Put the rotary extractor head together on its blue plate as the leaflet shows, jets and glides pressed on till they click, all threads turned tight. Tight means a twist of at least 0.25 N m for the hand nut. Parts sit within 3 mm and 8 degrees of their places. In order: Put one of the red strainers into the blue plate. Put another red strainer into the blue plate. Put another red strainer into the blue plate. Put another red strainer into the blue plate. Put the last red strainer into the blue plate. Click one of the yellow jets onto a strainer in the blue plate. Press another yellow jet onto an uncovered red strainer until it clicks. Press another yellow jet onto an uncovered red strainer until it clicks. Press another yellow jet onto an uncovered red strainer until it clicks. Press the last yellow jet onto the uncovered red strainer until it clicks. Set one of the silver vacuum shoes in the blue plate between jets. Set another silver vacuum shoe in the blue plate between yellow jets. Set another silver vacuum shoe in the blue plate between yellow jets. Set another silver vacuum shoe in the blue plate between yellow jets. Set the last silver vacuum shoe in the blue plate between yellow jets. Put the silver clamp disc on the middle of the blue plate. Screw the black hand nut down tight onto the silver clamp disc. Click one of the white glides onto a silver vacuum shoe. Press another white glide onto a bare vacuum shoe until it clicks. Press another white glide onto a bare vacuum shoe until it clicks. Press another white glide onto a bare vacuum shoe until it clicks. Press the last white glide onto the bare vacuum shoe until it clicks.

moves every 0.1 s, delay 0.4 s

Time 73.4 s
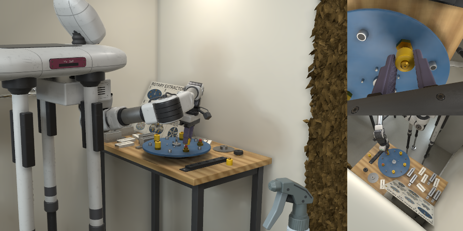C512 R518631736487599506455500411026e499578645

R500508501
R498504502
R497502503
R495502501
R495502499
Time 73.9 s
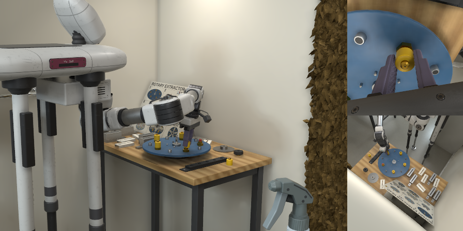C512 R518635736487599506455500411026e499580645

R497502499
R498501501
R498503501498500498500
R499504501496500494500
R500503500496500492500
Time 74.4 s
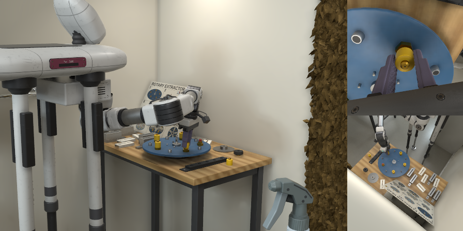C512 R517635736488599507455501411026e499580645

R501502499496500493500
R501501499498500496500
hold
hold
R500504500
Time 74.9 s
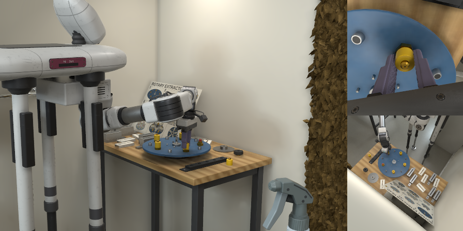C512 R517637736498600501455500411026e499576647

R500507500
R500509500
R500511500
R500511500499500500500
R500510500
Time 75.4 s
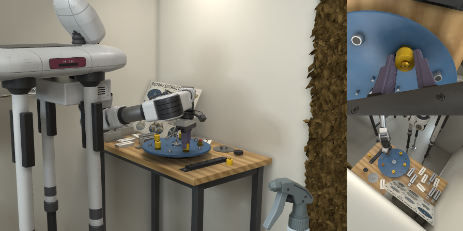C512 R518637736499600501455500411026e499576647

R500507500
R500503500
R500501500
R500499500
hold
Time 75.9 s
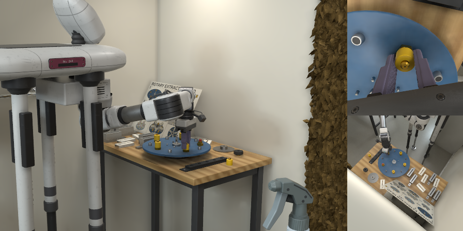C512 R518637736500600500455500411026e499576647

hold
R500499500500500500516
hold
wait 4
R500493500
R500480499
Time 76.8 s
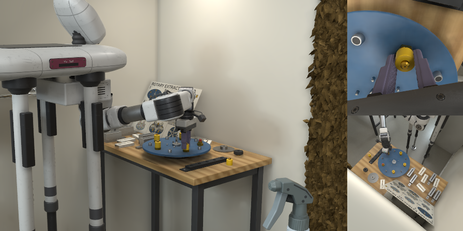C512 R518637736500600500455500411030e499576647

R508472498
R521473495
R537483492
R550494488
R558505486
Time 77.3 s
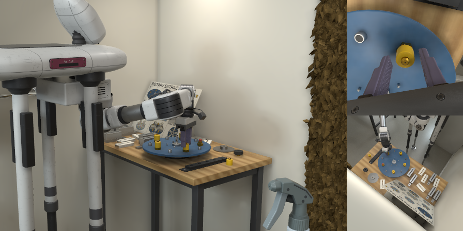C512 R518632736500600500455500411042e498573647

R560511486
R558517487
R555522488
R545526490
R531527493
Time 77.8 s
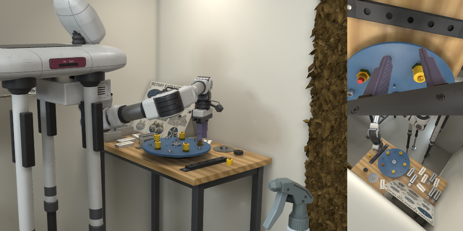C512 R541627731499600501455500411042e501576650

R517521496
R506511499
R501503500
hold
R500500500500500500500
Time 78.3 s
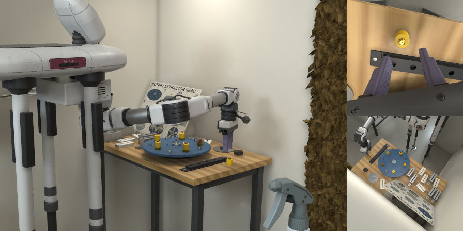C512 R563639725499600500455500411042e506583655

R500506500
R499516500
R499524500
R500526500
R500519500
